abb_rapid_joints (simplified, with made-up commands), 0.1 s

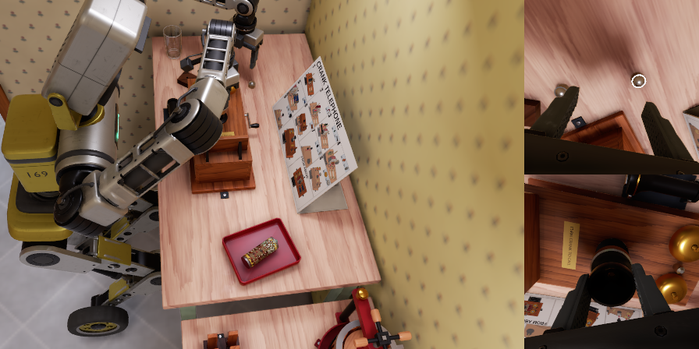R joints 127 -10 -102 73 -50 85 53, 363 124 937, 0 0 -100, -41 91 0, 45. L joints 118 62 -116 90 103 -89 77, 460 372 842, 0 0 -100, 78 -62 0, 73. Torso joints 232. Base. Camera 260 -723 1844, 17 54 -83, 98 -15 10
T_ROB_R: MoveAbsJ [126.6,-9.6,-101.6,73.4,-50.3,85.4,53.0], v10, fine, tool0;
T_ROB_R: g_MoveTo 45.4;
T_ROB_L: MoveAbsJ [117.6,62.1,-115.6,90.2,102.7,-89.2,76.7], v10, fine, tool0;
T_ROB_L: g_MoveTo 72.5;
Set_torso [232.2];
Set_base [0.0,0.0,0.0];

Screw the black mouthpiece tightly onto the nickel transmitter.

T_ROB_R: MoveAbsJ [130.5,-10.7,-106.5,73.0,-44.4,82.5,78.1], v200, fine, tool0;
T_ROB_R: g_MoveTo 35.4;
T_ROB_L: MoveAbsJ [117.6,62.1,-115.6,90.1,102.7,-89.3,76.7], v10, fine, tool0;
